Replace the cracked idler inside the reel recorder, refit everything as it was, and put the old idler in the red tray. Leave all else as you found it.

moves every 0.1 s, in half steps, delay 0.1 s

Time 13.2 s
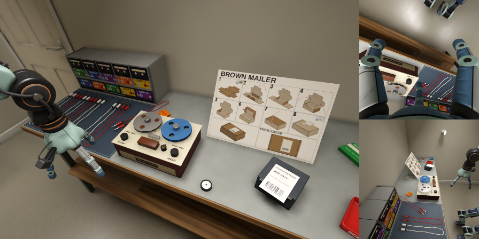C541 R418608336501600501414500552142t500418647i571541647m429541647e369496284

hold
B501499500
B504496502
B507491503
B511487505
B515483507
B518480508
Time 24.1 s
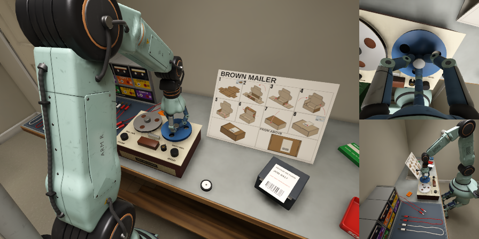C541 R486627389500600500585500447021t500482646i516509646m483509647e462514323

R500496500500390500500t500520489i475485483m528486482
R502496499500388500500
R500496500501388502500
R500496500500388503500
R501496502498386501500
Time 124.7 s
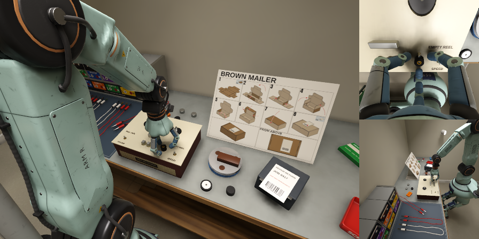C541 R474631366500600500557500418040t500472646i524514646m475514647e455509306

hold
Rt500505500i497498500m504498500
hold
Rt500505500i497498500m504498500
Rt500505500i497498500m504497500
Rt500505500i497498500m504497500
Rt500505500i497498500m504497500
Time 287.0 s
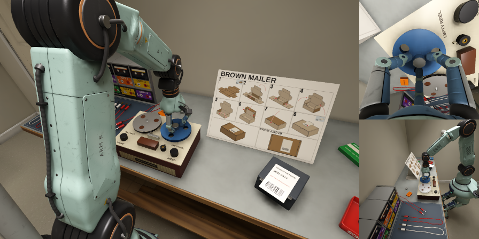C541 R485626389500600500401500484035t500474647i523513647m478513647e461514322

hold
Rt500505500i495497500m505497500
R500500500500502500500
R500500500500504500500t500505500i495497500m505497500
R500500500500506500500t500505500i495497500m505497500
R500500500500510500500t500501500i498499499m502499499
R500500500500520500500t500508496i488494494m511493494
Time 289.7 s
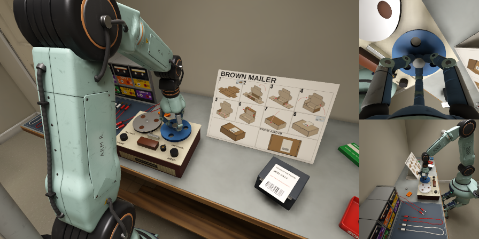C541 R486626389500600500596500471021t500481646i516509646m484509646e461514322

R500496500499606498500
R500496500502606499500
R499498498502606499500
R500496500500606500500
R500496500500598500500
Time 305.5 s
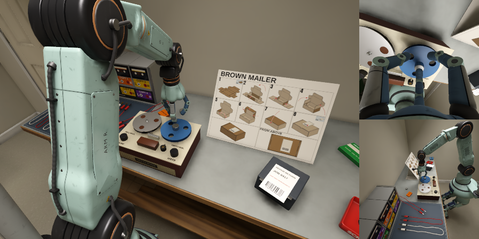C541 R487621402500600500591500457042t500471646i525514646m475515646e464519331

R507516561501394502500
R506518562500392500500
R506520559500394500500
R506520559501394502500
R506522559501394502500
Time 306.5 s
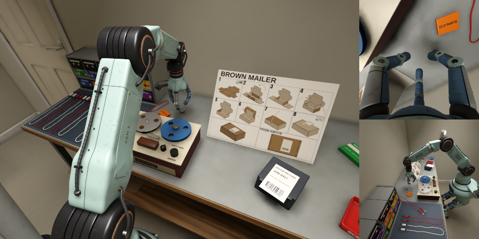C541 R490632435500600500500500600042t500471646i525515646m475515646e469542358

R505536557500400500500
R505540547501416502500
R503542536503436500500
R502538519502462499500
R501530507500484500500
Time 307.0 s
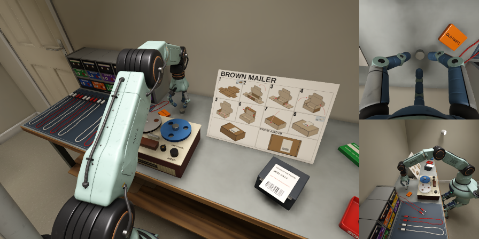C541 R491642448500600500431500573042t500471646i525515646m475515646e471556368

R501516502
R500506500
hold
hold
R502504503
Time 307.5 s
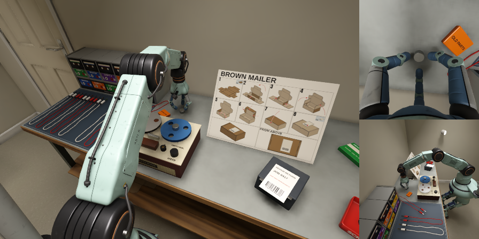C541 R491645448500600500429500570042t500471646i525515646m475515646e471558368

R504510505
R502512503
R500514503
R501522502
R500530500
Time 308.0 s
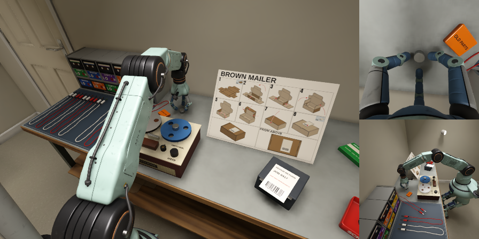C541 R491648449500600500429500570042t500471646i525515646m475515646e471560369

R500526500
R500518500
R500510500
hold
hold
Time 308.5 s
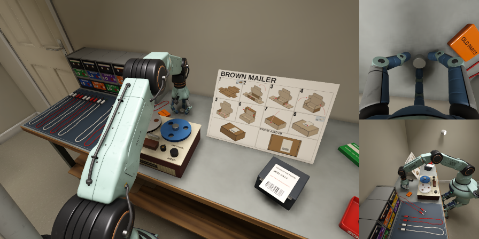C541 R492653449500600500429500570042t500471646i525515646m475515646e471562370

Rt500504500i496498500m504498500
R499500498
Rm504498500
Rt500503500i496498500m504497500
Rt500503500i496498500m504497500
Rt500503500i496498500
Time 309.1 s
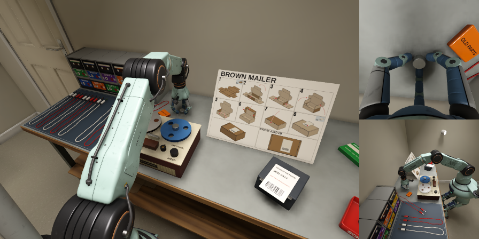C541 R491653449500600500429500570032t500476646i521512646m480512646e471562370

Rt500503500i496498500m504498500
Rt500503500i496498500m504498500
Rt500504501i499499500m504498500
Rt500503499i495497498m505497498
Rt500510495i485491492m515491492
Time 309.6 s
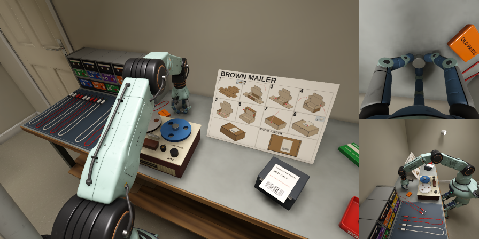C541 R491653449500600500429500570025t500479647i518510647m483510647e471562370

Rt500517490i476486484m524486484
R500496500t500519490i475485483m526486483
R500476500
R499450498502498499500m525487483
R493428491500488500500
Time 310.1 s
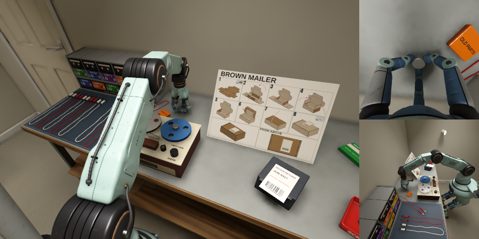C541 R491650449500600500429500570021t500481645i516509646m484509646e471559369

R481416479500474500500
R462420456500446500500
R444428437500422500500
R434440424498406501500
R432454421498402501500
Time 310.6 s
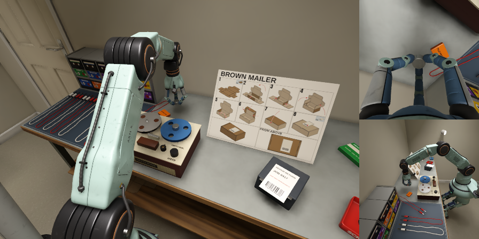C541 R482630438501600501405500531021t500481645i516509646m485509646e464537355

R429462418498396501500
R428468417498396501500
R427472415498394501500
R428478417498396501500
R438486429498410501500
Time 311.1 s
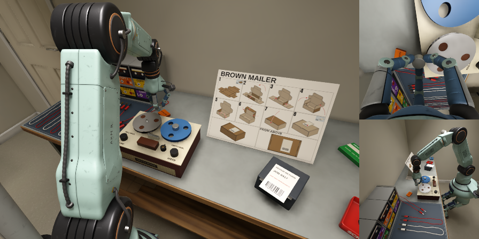C541 R463621415500600501422501438021t500481645i516509646m485509646e456519335

R449496443497428500500
R468510464497454500500
R488518484498478501500
R496514495
hold
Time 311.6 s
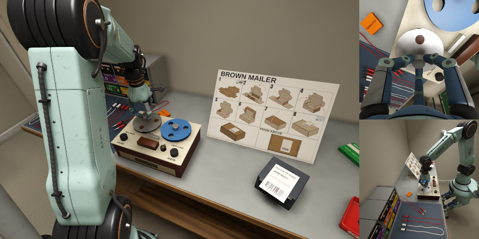C541 R454622403500600500459501409021t500481645i516509646m485509646e454516329

hold
hold
R500506500
R500514500
R500516500
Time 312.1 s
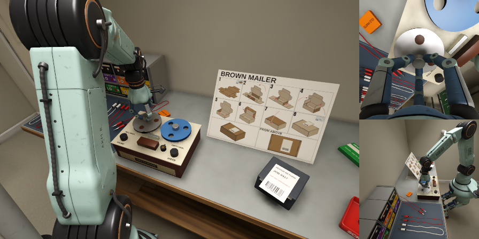C541 R454624403500600500459500409021t500481645i516509646m485509646e455517330

R500514500
R500512500
R500510500
hold
hold
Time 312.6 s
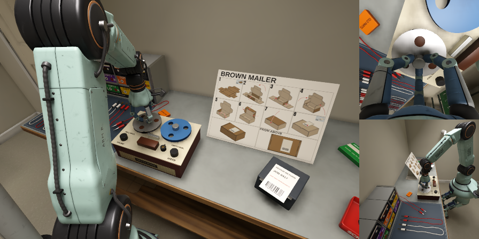C541 R454626403500600500459500409021t500481645i516509646m485509646e455517331

R501504502500520500500
R501504502500544500500
R501504502500574500500
R501504502500596500500
R501504502500608500500t500519490i476487484m524486484
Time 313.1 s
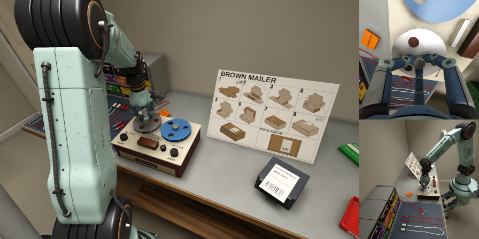C541 R454626404500600501420500440021t500481645i516509646m485509646e455517331

R501504502499614498500
R501504502499612498500
R501504502500612500500
R500504500500610500500
R500504500500612500500
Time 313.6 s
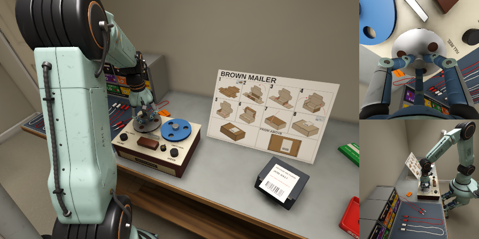C541 R454626404500600500408500539021t500481645i516509645m485509646e455517331

R500504500499612498500
R500502500499612498500
R500504500500612500500
R500504500502612499500
R500502500500612500500
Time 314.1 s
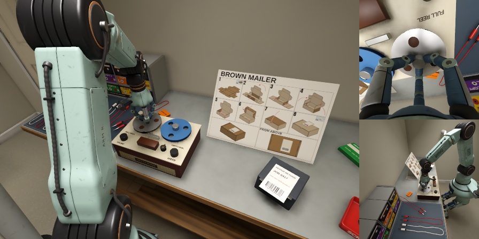C541 R454626404500600500488500599021t500481645i516509645m485509646e455517331

R500504500500612500500
R500504500500614500500
R499502498499612498500
R500504500499612498500
R500504500500612500500
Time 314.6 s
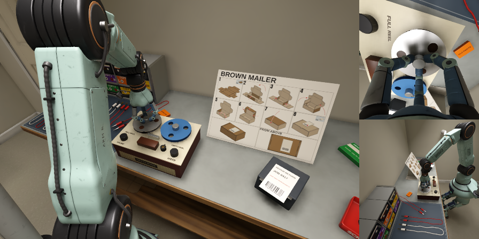C541 R454627404500600500579500561021t500481645i516509645m485509646e455518331

R498502501502612499500
R498504501502612499500
R498504501500612500500
R498502501500612500500
R498502501499612498500
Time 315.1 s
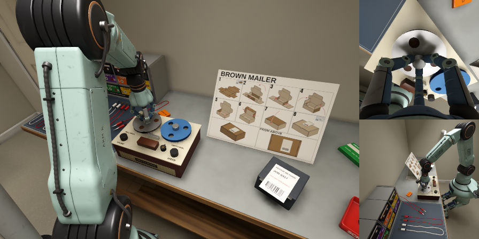C541 R454627404500600500593500462021t500481645i516510645m484509646e455517331

R498504501499612498500
R498504501502614499500
R498502501502606499500
R500502503500566500500
hold
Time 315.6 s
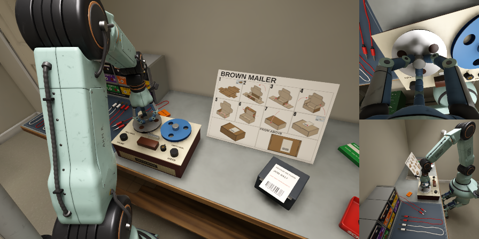C541 R454627403500600500528500404021t500481645i516510645m485509646e455517331

hold
hold
R500504500500498500500t500509496i487493494m513492493
R500504500500492500500t500499500i499500500m501500500
R500502503500480500500t500498500i502501500m498501500
R500502503500464500500t500497500i503502500m497502500
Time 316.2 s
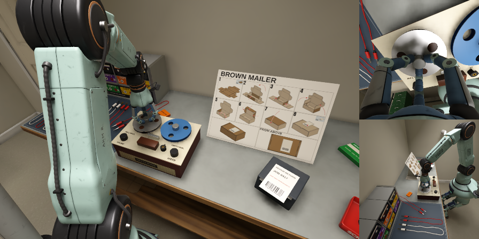C541 R454627403500600500531500405023t500480645i516511646m483510646e455517331

R500502500500434500500
R500500500500406500500t500499500
R500498500501394502500i501500500
R500498500501392502500t500499500i502500500m498502500
R500498500500394500500t500498501i503501501m497502501
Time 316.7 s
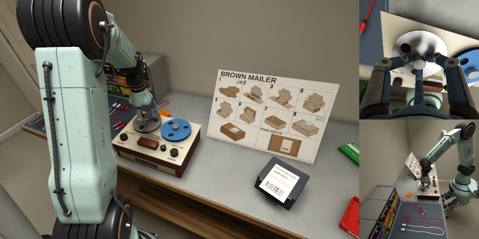C541 R454627404500600500588500452029t500478645i519512646m481511646e455517331

R500498500498392501500t500497501
R500500500498394501500
R500500500500392500500i501500500m499500500
R500498500501392502500
R500498500500392503500
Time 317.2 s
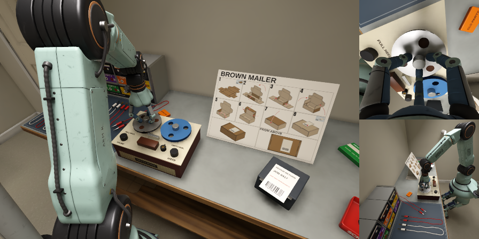C541 R454627404500600500588500548035t500475646i522513647m478513647e455517331

R500500500498392501500
R501500502500392500500
R500498500500394500500
R500498500500392500500
R500498500500392500500
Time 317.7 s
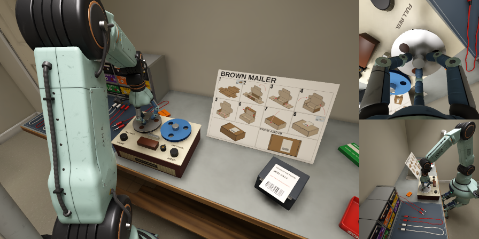C541 R454626404500600500506500600035t500475646i522513646m478513647e455517331

R500498500498392501500
R500500500498394501500
R500500500501394502500
R500500500501394502500
R500498500500394500500
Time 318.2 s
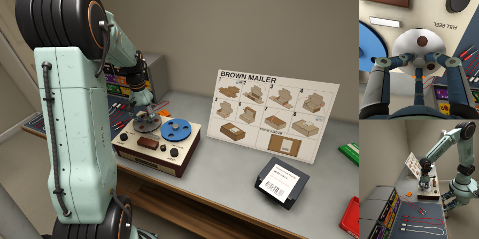C541 R454626404500600501418500558035t500475646i522513646m478513647e455517331

R500498500500394500500
R500498500500392500500
R500500500498392501500
R500500500498398501500
R500500500500438500500
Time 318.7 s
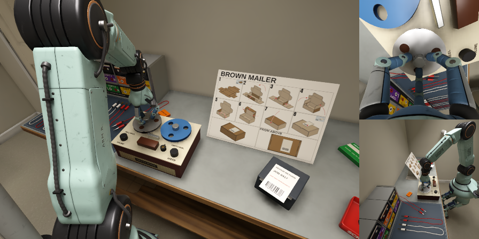C541 R454626404500600500407500463035t500475646i522513646m478513647e455517331

hold
hold
hold
R500500500500502500500t500504500i496498500m505498500
R500500500500504500500
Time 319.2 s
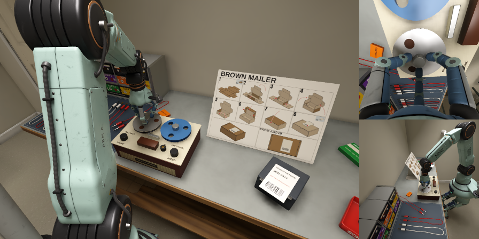C541 R454625404500600500415500447033t500475646i521512646m478512647e455517331

R500500500500506500500i496498500m505497500
R500500500500510500500t500504501i496498500m505497500
R500500500500520500500i496497500m505497500
R500500500500534500500t500500499i499499499m502499499
R500500500500562500500t500507496i489494494m511493494
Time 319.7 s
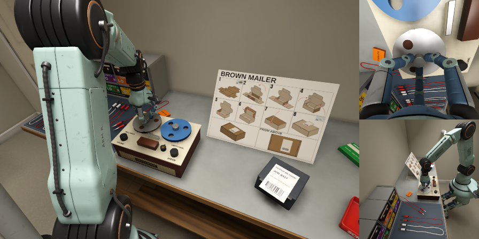C541 R454625404500600500408500461025t500479647i518510647m484511648e455517331

R500500500500590500500t500516492i479489488m520487487
R500500500499606498500t500521489i474486483m525483482
R500498500499610498500i475488484
R500498500502606499500
R502498499502606499500
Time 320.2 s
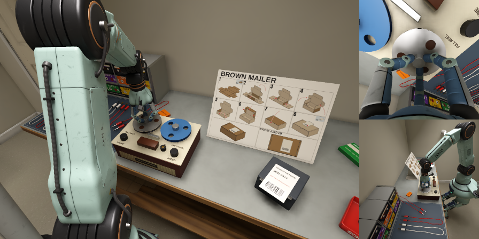C541 R454626404500600500414500552021t500481646i516508645m485510646e455517331

R500498500500606500500m523483483
R500498500500608500500
R500496500500608500500
R500496500499608498500
R500498500499608498500
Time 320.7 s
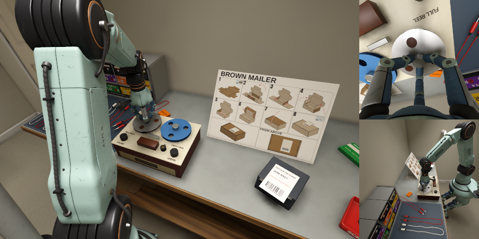C541 R454626404500600500497500600021t500481646i516508645m485510646e455517331

R500496500502608499500
R500496500502608499500
R500498500500610500500i476489486m523482483
R500496500500608500500
R500496500500608500500
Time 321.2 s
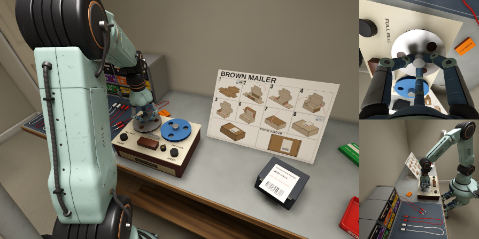C541 R454626404500600500583500556021t500481646i516509645m485510646e455517331

R499498498500608500500
R500496500499608498500
R498496501499608498500
R498496501502608499500
R500496500502610499500
